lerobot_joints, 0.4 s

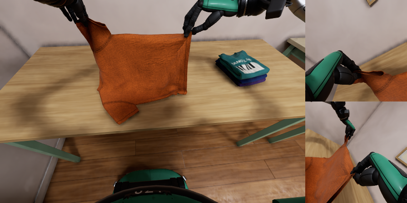R joints 83 64 -59 98 126 -52 -43, 550 -158 286, 20 46 -87, 36 79 50, 0, tips 12 46 123, 22 50 126, 4 55 127, -12 47 122, -28 49 109. L joints 106 53 -81 111 42 -78 70, 619 198 303, 41 7 -91, -89 -17 -42, 0, tips 15 -41 125, 22 -52 126, 5 -50 125, -13 -47 121, -27 -49 109. Torso joints 220. Base. Camera 145 -5 460, 58 -5 -81, -7 -100 1
{"right_j1.pos": 82.7, "right_j2.pos": 64.2, "right_j3.pos": -59.2, "right_j4.pos": 98.0, "right_j5.pos": 126.4, "right_j6.pos": -52.4, "right_j7.pos": -43.1, "right_grip.pos": 0, "right_thumb_x.pos": 12.3, "right_thumb_y.pos": 45.9, "right_thumb_z.pos": 122.9, "right_index_x.pos": 22.2, "right_index_y.pos": 50.1, "right_index_z.pos": 125.6, "right_middle_x.pos": 4.5, "right_middle_y.pos": 55.0, "right_middle_z.pos": 127.0, "right_ring_x.pos": -12.4, "right_ring_y.pos": 47.1, "right_ring_z.pos": 121.8, "right_little_x.pos": -27.6, "right_little_y.pos": 49.3, "right_little_z.pos": 108.7, "left_j1.pos": 105.8, "left_j2.pos": 53.5, "left_j3.pos": -81.4, "left_j4.pos": 110.6, "left_j5.pos": 41.7, "left_j6.pos": -77.6, "left_j7.pos": 69.7, "left_grip.pos": 0, "left_thumb_x.pos": 15.0, "left_thumb_y.pos": -41.2, "left_thumb_z.pos": 124.8, "left_index_x.pos": 21.8, "left_index_y.pos": -51.9, "left_index_z.pos": 126.2, "left_middle_x.pos": 5.4, "left_middle_y.pos": -49.6, "left_middle_z.pos": 125.3, "left_ring_x.pos": -13.0, "left_ring_y.pos": -47.1, "left_ring_z.pos": 121.2, "left_little_x.pos": -27.2, "left_little_y.pos": -49.1, "left_little_z.pos": 109.4, "t1.pos": 220.0, "forward.pos": 0.0, "left.pos": 0.0, "turn_left.pos": 0.0}

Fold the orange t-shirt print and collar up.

{"right_j1.pos": 82.8, "right_j2.pos": 67.3, "right_j3.pos": -59.7, "right_j4.pos": 105.6, "right_j5.pos": 124.0, "right_j6.pos": -48.7, "right_j7.pos": -37.3, "right_grip.pos": 0, "right_thumb_x.pos": 21.9, "right_thumb_y.pos": 84.5, "right_thumb_z.pos": 97.5, "right_index_x.pos": 18.2, "right_index_y.pos": 24.7, "right_index_z.pos": 112.1, "right_middle_x.pos": 5.0, "right_middle_y.pos": 37.5, "right_middle_z.pos": 117.7, "right_ring_x.pos": -12.4, "right_ring_y.pos": 47.0, "right_ring_z.pos": 121.8, "right_little_x.pos": -27.5, "right_little_y.pos": 50.1, "right_little_z.pos": 108.7, "left_j1.pos": 107.8, "left_j2.pos": 58.9, "left_j3.pos": -82.8, "left_j4.pos": 115.6, "left_j5.pos": 43.7, "left_j6.pos": -76.3, "left_j7.pos": 69.5, "left_grip.pos": 1, "left_thumb_x.pos": 22.0, "left_thumb_y.pos": -86.3, "left_thumb_z.pos": 96.6, "left_index_x.pos": 17.9, "left_index_y.pos": -23.0, "left_index_z.pos": 110.9, "left_middle_x.pos": 4.9, "left_middle_y.pos": -37.1, "left_middle_z.pos": 118.4, "left_ring_x.pos": -13.0, "left_ring_y.pos": -46.9, "left_ring_z.pos": 121.1, "left_little_x.pos": -27.2, "left_little_y.pos": -49.3, "left_little_z.pos": 109.3, "t1.pos": 219.0, "forward.pos": 21.0, "left.pos": -22.1, "turn_left.pos": 0.7}
